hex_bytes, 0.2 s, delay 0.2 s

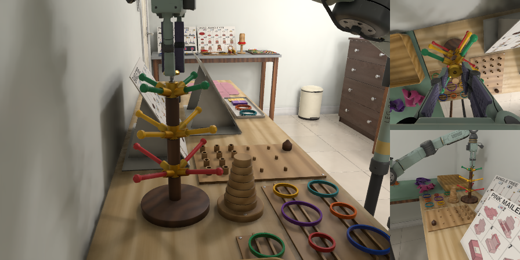R -46 87 618, 0 100 0, 9 0 100, 29. Base. Camera 399, 0 34 94, 100 0 0

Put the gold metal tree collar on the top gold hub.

8057FB85D800800800FFF800800800
